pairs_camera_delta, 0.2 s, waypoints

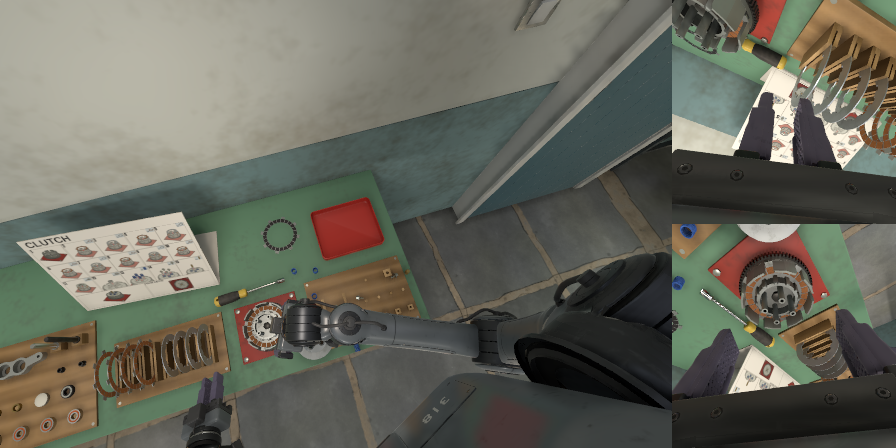R -128 261 749, -34 35 87, -10 91 -40, 94. L -311 397 765, -22 -49 84, -87 48 5, 22. Base. Head -39 69. Camera 1774, 0 -36 -93

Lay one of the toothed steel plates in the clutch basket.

R: position x=+0 y=+0 z=+0 rotation rx=+0.1 ry=+0.3 rz=+0.1 | L: position x=-33 y=-1 z=+4 rotation rx=-8.5 ry=-5.0 rz=+10.5 | base forward=+0 left=+0 turn_left=+0.0
